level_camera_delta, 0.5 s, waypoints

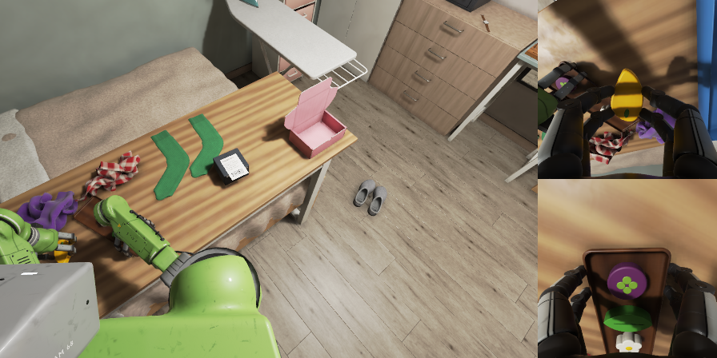R -442 1042 371, -4 100 2, -47 0 -89, 110, tips 19 -63 148, 18 63 148, -18 63 148, -18 -63 148. L -606 898 277, -3 99 12, -96 0 -27, 35, tips 19 26 146, 18 -25 146, -18 -26 146, -18 26 146. Base. Camera 1057, 5 85 53, 100 -5 0

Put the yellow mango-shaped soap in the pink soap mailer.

R490501505500500501485t500509501i500485502m500485502r500516502 L498498487498495500485t500488496i500517494m500518494r500482494 B500500500
